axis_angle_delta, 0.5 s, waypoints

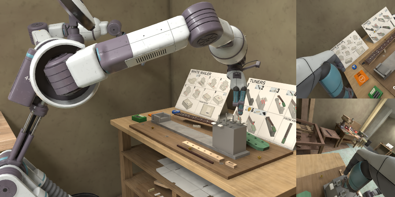R 771 -235 212, -2 -8 -100, -60 -79 7, 6, tips 21 39 154, 24 77 155, 9 54 93. L 561 515 353, 0 0 -100, -100 0 0, 42, tips 21 -15 153, 21 -100 155, 9 -54 93. Base. Camera -19 -1274 566, 33 92 -23, 94 -35 -4

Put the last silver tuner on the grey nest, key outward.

right position: 0.8 0.9 2.4; rotation: -0.02 0.00 1.00 10.6; gripper: 0.6; thumb: 0.0 0.0 0.0; index: 0.0 0.1 0.0; middle: 0.0 0.0 -0.1
left position: 0.0 0.0 0.0; rotation: -0.21 0.96 -0.18 0.1; gripper: 4.2; thumb: 0.0 0.0 0.0; index: 0.0 0.0 0.0; middle: 0.0 0.0 0.0
base: 0.0 0.0 0.0
